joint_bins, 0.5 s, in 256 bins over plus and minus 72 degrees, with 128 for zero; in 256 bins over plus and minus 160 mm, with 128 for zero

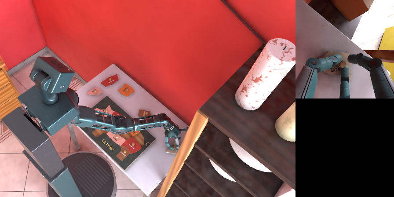R joints 34 38 50 -11 -52 131, 500 -415 31, -26 -59 -77, -95 0 32, 17, tips 0 -16 153, 14 8 152, -15 9 153. Torso joints 685. Base. Camera -202 -645 1736, 42 30 -86, 68 -73 8

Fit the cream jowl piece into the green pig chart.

127 125 139 129 120 126 0 128 133 125 121 124 124 136 124 124 128 128 128 128
